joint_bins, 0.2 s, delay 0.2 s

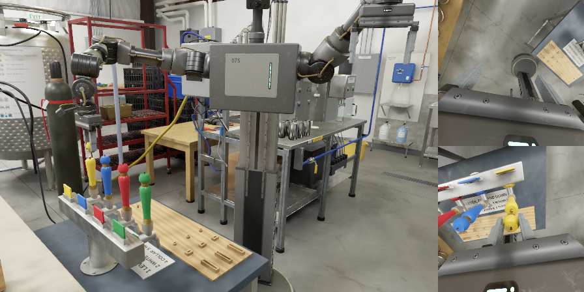R joints 110 61 -123 94 -74 9 -33, 486 -504 358, 0 1 -100, -43 -90 0, 31. L joints -29 147 38 89 -84 47 125, 493 396 671, 0 0 -100, 0 -100 0, 110. Torso joints 913. Base. Camera 1350 267 655, -92 -30 -26, -31 95 1

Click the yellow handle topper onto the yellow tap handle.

127 127 128 126 129 128 127 1 128 128 128 127 128 128 128 255 128 128 128 128
